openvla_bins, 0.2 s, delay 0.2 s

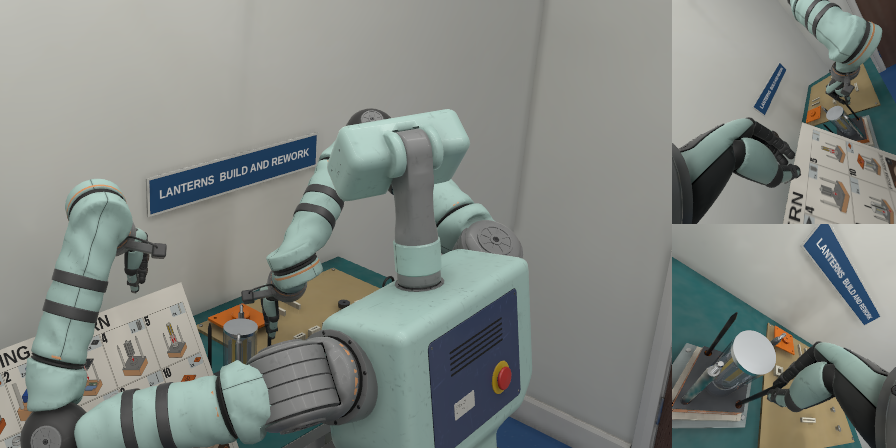R -114 184 1661, -5 91 41, -29 -41 86, 0, tips 13 29 105, 14 44 106, 6 37 57. L -295 84 1402, -4 84 54, -6 54 -84, 9, tips 13 -29 105, 18 -50 105, 4 -50 106. Base. Camera 957, 5 -92 -39

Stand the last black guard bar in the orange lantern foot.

128 128 129 128 128 128 0 128 128 128 128 128 128 128 128 128 128 128 128 128 128 128 26 128 128 128 128 128 128 128 128 128 128 128 128
